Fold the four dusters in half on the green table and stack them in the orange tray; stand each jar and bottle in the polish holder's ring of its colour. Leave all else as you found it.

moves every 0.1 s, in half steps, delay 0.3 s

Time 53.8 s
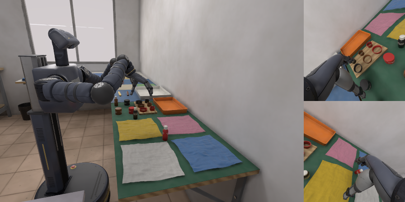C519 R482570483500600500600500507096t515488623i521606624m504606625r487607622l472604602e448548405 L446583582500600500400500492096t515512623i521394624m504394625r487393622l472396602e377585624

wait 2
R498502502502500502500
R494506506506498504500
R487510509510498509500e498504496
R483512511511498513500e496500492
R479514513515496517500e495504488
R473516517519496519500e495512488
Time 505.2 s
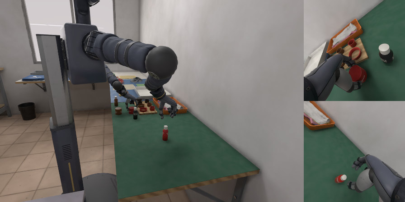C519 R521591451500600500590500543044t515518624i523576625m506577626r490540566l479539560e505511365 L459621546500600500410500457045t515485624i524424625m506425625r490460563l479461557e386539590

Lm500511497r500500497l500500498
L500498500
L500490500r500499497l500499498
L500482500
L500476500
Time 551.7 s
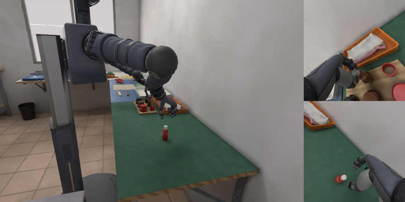C519 R521591451500600500590500543044t515518624i523576625m506577626r490540566l479539560e505511365 L494603579505600507410507457012t514469624i524440626m506444625r490457556l478458551e401525594

L501514498
L500510500
hold
L497504501t504485495i497513495m501502499
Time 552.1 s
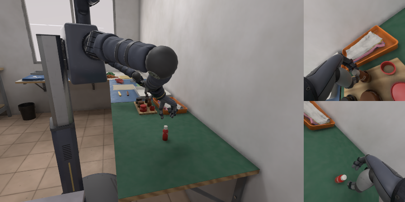C519 R521592451500600500590500543044t515518624i523576625m506577626r490540566l479539560e505511365 L494606579505600507410507457012t514469624i524440626m506444625r490457556l478458551e402527594

Lt504483494i497514494m500503498
L500504500500500500500t504481494i497515494m500504498
hold
hold
Lt502490497i498508497m500502499
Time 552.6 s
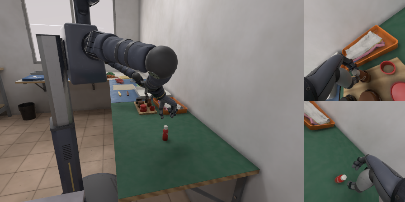C519 R521591451500600500590500543044t515518624i523576625m506577626r490540566l479539560e505511365 L494606579505600508410508457012t514469624i524440626m506444625r490457556l478458551e401527594

Lt500500499i499500500m500501500
L500502500t500502500i500498500m500498500
Lt500503500i500497500m500497500
Lt500503500i500497500m500495500
Lt501508500i500491499m500488500r500501502l500501501
Lt501512501i500486500m500483501r500504504l501503503
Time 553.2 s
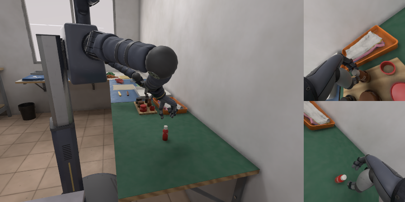C519 R521592451500600500590500543044t515518624i523576625m506577626r490540566l479539560e505511365 L494607579505600508410508457016t514471624i524438626m506442625r490457556l478458551e401527594

Lt501509501r500501505l501502505
Lr500501503
Lt500501500r500499505l500500502
Ll500500503
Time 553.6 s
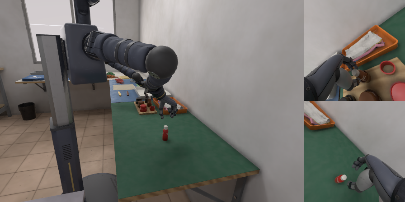C519 R521591451500600500590500543044t515518624i523576625m506577626r490540566l479539560e505511365 L494607579505600508410508457041t515481625i524425626m506427625r490460559l479461553e401527594

hold
Lr500500502l500500503
hold
Lr500501501
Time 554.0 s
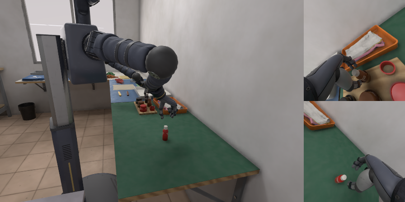C519 R521591451500600500590500543044t515518624i523576625m506577626r490540566l479539560e505511365 L494607579505600508410508457044t515483625i524423626m506424626r490459564l478461557e401527594

Lr500501501l501500501
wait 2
L500494500
L498482499
L498476499
L500476500
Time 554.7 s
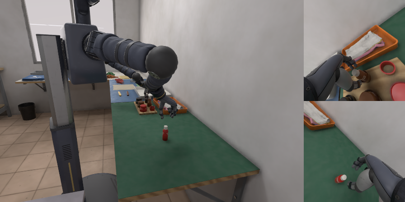C519 R521591451500600500590500543044t515518624i523576625m506577626r490540566l479539560e505511365 L494606579505600508410508457044t515483624i524423626m506424626r490460566l479461559e401527594

L500476500
L499474502
L496470500497500501500t500502500i500499500m500498500
L490464501493500503500
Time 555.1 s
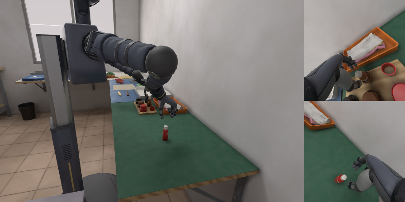C519 R521591451500600500590500543044t515518624i523576625m506577626r490540566l479539560e505511365 L494601579505600508410508457044t515483624i524423626m506424626r490460566l479461559e400525595

L480458502492500505500t500505500i500495500m500495500e482468510
L470456503490500506500e472464511
L462464501491500507500t500506500i500494500m500494500e463470511
L457474502e457476509
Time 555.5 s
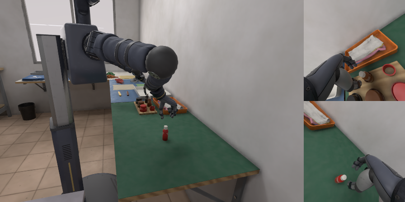C519 R521591451500600500590500543044t515518624i523576625m506577626r490540566l479539560e505511365 L492593579503600504410504457048t515485624i524422626m506422626r490460566l479461559e397520597

L451480503t500506500i499494500m500494500
L449482504t500505500
L444482504t500507500i500494500m500493500
L439484505
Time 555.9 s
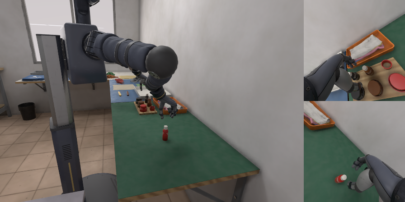C519 R521592451500600500590500543044t515518624i523576625m506577626r490540566l479539560e505511365 L482587579500600500410501457060t515490625i524416626m506416626r490460566l479461559e388514598

L433486507t500506500i500494500m500493500
L430488507
L428490508t500506500i500494500m500494500
L427492510
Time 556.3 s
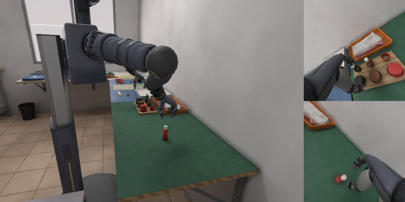C519 R521591451500600500590500543044t515518624i523576625m506577626r490540566l479539560e505511365 L467583581500600500410501457076t515498625i524408626m506407626r490460566l479461559e374511598

L427492510t500506500i500494500m500495500
L428494508
L430496507t500505500i500495500m500495500
L434498509
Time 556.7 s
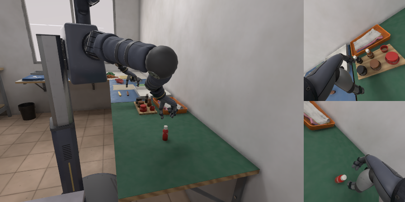C519 R521591451500600500590500543044t515518624i523576625m506577626r490540566l479539560e505511365 L450581583501600500410501457089t515505625i524401626m506402626r490460566l479461559e356507594

L439498508t500504499i500497499m500496500
L444500508
L459500506
L482500503
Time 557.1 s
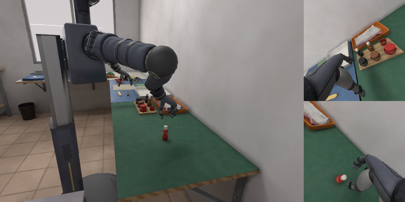C519 R521591451500600500590500543044t515518624i523576625m506577626r490540566l479539560e505511365 L438580584500600501410501457096t515509624i524399626m506398626r490460566l479461559e341503587

hold
hold
hold
hold
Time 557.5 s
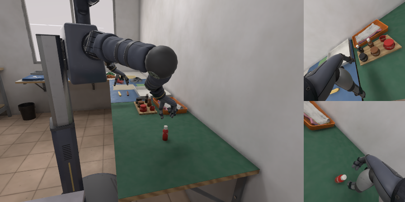C519 R521591451500600500590500543044t515518624i523576625m506577626r490540566l479539560e505511365 L432580585500600500410500457096t515511623i524399626m506396626r490460566l479461559e336500583

R500506500
R500514500
R500520500
R500522500
